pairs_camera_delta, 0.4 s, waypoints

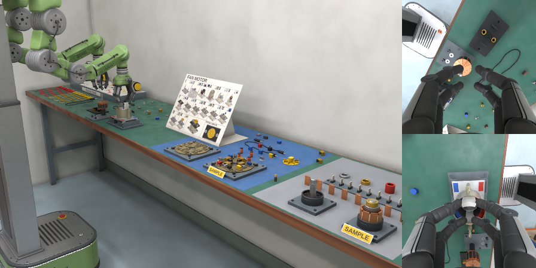R -404 -170 2237, 2 95 30, -79 20 -59, 23, tips 19 -20 147, 18 20 147, -18 11 144, -18 -12 144. L -574 -271 2434, 2 95 30, 31 -30 90, 20, tips 19 18 147, 18 -18 147, -18 -18 147, -18 18 146. Base. Camera 641, -2 -95 -30

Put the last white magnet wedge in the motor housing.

R: position x=+0 y=+16 z=+5 grip=-15 thumb thumb_x=+0 thumb_y=+8 thumb_z=-2 index index_x=+0 index_y=-9 index_z=-2 middle middle_x=+0 middle_y=+0 middle_z=+0 ring ring_x=+0 ring_y=+0 ring_z=+0 | L: position x=+0 y=+0 z=+0 grip=+1 thumb thumb_x=+0 thumb_y=+0 thumb_z=+0 index index_x=+0 index_y=+0 index_z=+0 middle middle_x=+0 middle_y=+0 middle_z=+0 ring ring_x=+0 ring_y=+0 ring_z=+0 | base forward=+0 left=+0 turn_left=+0.0
